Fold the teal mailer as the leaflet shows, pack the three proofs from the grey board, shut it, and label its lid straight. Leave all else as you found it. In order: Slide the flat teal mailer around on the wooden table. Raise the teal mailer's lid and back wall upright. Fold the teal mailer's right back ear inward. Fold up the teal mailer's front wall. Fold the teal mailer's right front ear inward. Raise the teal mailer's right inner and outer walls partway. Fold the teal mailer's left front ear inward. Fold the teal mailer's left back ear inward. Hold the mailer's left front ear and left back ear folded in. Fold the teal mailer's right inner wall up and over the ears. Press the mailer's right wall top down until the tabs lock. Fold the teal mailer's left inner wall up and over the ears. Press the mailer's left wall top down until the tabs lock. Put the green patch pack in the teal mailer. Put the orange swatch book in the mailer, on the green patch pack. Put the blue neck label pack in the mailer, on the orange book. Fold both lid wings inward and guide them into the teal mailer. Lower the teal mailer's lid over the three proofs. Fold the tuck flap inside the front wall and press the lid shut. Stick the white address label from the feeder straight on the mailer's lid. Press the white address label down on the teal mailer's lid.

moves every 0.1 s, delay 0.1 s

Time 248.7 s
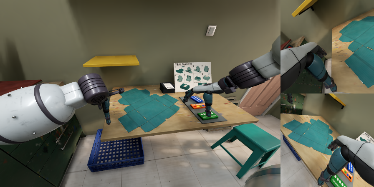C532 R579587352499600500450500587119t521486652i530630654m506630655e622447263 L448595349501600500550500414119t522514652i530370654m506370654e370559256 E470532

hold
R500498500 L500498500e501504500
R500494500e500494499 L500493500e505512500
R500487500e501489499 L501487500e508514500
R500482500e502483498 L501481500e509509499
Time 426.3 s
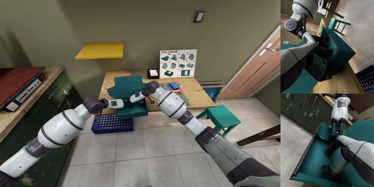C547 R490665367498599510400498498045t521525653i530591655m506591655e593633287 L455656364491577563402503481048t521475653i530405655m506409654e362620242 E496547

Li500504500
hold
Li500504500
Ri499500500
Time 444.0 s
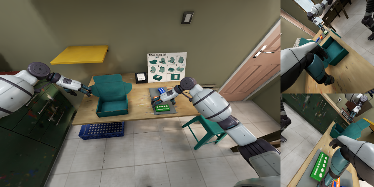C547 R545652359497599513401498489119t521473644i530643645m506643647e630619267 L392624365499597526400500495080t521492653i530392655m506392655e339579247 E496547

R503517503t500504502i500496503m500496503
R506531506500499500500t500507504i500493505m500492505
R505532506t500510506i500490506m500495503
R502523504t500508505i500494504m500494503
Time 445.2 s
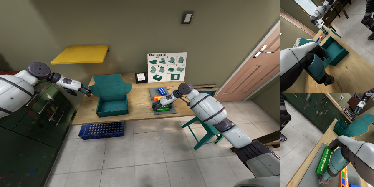C547 R547665362497599514401499488119t521489652i530629653m506633652e628622265 L392624365499597526400500495080t521492653i530392655m506392655e339579247 E496547

R500500500t501507502i500496502m500496502
Rt501509503i500492503m500495502
R499499500m500495502
R499499500t500510502i500490503m500496501
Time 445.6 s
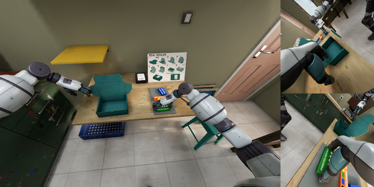C547 R547665361497599514401499488118t521491653i530629654m506629654e628622265 L392624365499597526400500495080t521492653i530392655m506392655e339579247 E496547

R500498500i500492503
R500492501
R499485501
R491479501
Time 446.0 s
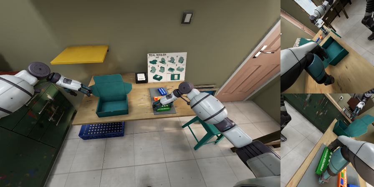C547 R547664361497599513401498488117t521491653i530628654m506627655e629622265 L392624365499597526400500495080t521492653i530392655m506392655e339579247 E496547

R481476502
R467475503
R457477504
R451478506
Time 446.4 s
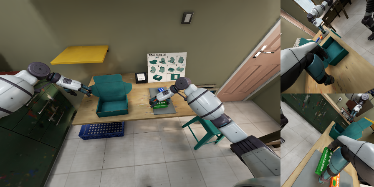C547 R537653362497599514401498488117t520490653i530627654m506627655e626621271 L392624365499597526400500495080t521492653i530392655m506392655e339579247 E496547

R449479506t502511503i499494502
R448482507
R447487508500499501500
R446491508
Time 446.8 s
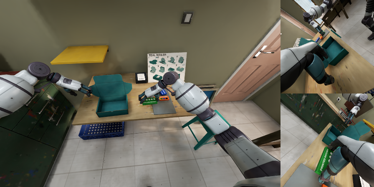C547 R515645365497599513401499488117t522490653i530628654m506627655e613623283 L392624365499597526400500495080t521492653i530392655m506392655e339579247 E496547

R446494509
R445496507
R445497504e458505518
R445498499e458506514
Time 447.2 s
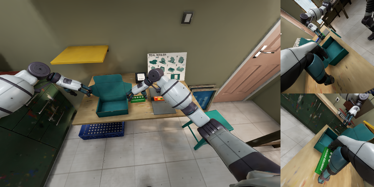C547 R491642368497599513401498487117t522490653i530628654m506627655e596625294 L392624365499597526400500495080t521492653i530392655m506392655e339579247 E496547

R445500495501499500500t499511502
R445500493
R445501492
R446503492
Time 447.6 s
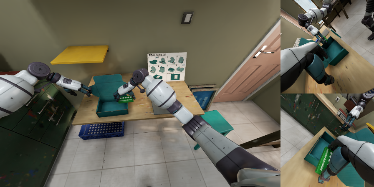C547 R467642366497599513401499486117t521491653i530628654m506627655e578626300 L392624365499597526400500495080t521492653i530392655m506392655e339579247 E496547

R448505493
R456514494
R465524495
R479532497
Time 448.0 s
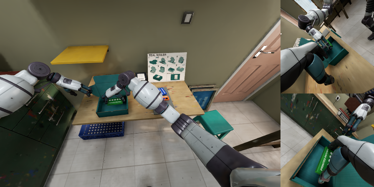C547 R447646364497599513401499486116t521491653i530628654m506628655e562627303 L392625365499597526400500495080t521492653i530392655m506392655e340579247 E496547

R492535498
R499533499
R501527500
R501521500
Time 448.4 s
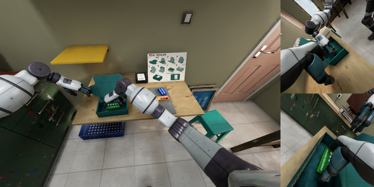C547 R442660363497599513401499486116t521491653i530628654m506628655e558630299 L392624365499597526400500495080t521492653i530392655m506392655e339579247 E496547

R501516500
R500509500
hold
hold
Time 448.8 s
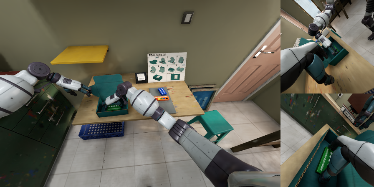C547 R443666363496599514401498486117t521491653i530628654m506628655e558632297 L392624365499597526400500495080t521492653i530392655m506392655e339579247 E496547

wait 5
R500501501t500505501i500496501m500499500
Rt500499500i500499500m500499500
Ri500501500m500501500
R500500500
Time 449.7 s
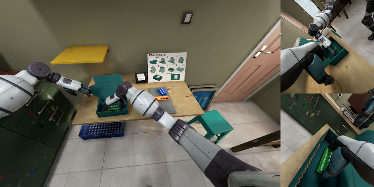C547 R443666363496599514401498486118t521490653i530628654m506628654e558632297 L392624365499597526400500495080t521492653i530392655m506392655e339579247 E496547

Rt500501500i500501500m500502500
Rt501500500i500501500m500502500
Rt500496499i500505497m500505498
Rt500488495i500512493m500508496
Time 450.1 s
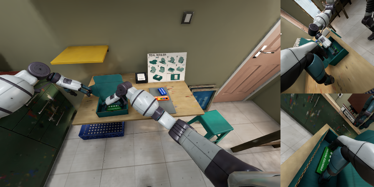C547 R443666363496599514401498486119t521489652i530631653m506630654e558632297 L392624365499597526400500495080t521492653i530392655m506392655e339579247 E496547

Rt500487493i500513491m500510494
Rt501488493i500516489m500511493
Rt500491494i500512491m500511492
Rt503490494i500510491m500511491
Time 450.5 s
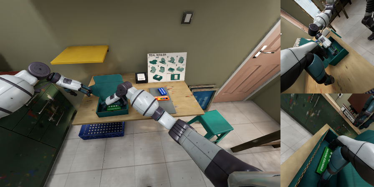C547 R443666363496599514401498486119t521474646i530642646m506640648e558632297 L392624365499597526400500495080t521492653i530392655m506392655e339579247 E496547

Rt500490493i500508492m500511491
Rt499494494i500504495m500507495
Rt499498497i500502498m500503498
Rt500500499i500499501
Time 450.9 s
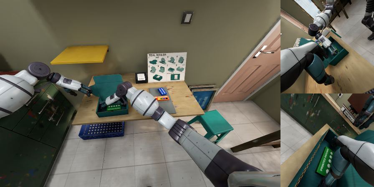C547 R443666363496599514401498486119t522463639i530654636m505653638e558632297 L392624365499597526400500495080t521492653i530392655m506392655e339579247 E496547

R500499500t500499498
R500498500
R500495500
R500490500t500499499
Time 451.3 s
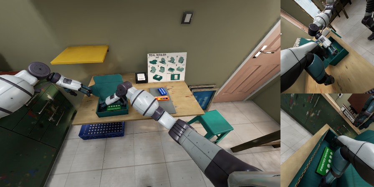C547 R443666363496599514401498486119t521463637i530653637m505653638e558632297 L392624365499597526400500495080t521492653i530392655m506392655e339579247 E496547

R500483500t500498500
R500476500m501500500
R504470501t500499500
R510467502
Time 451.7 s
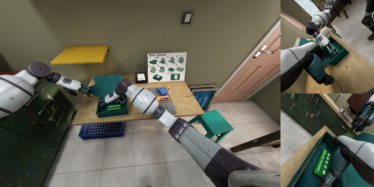C547 R443659363496599514401498486119t521462637i530653637m506653638e558631299 L392624365499597526400500495080t521492653i530392655m506392655e339579247 E496547

R522472504
R535481506
R547491508m499500500
R553497508e536501492
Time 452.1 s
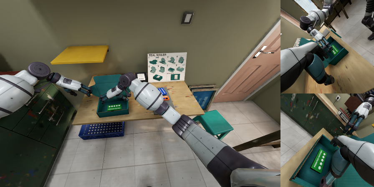C547 R452647365496599514401498486119t521462637i530653637m506653638e565628302 L392625365499597526400500495080t521492653i530392655m506392655e340579247 E496547

R554499508
R554500507499501500500
R554501508
R554502509
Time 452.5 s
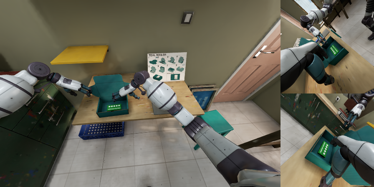C547 R474646368496599514401498487119t521462637i530653637m505653638e581628298 L392624365499597526400500495080t521492653i530392655m506392655e339579247 E496547

R554503512500501499500
R553505514
R552506515500501500500
R552506516500502500500
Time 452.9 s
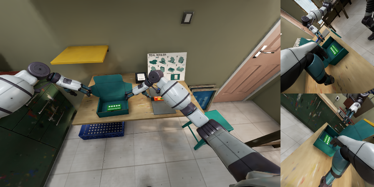C547 R497647373496599514401498487119t521462637i530653637m505653638e597625293 L392624365499597526400500495080t521492653i530392655m506392655e339579247 E496547

R552508516
R553509516499501499500
R552510515499501499500
R552510514500501499500
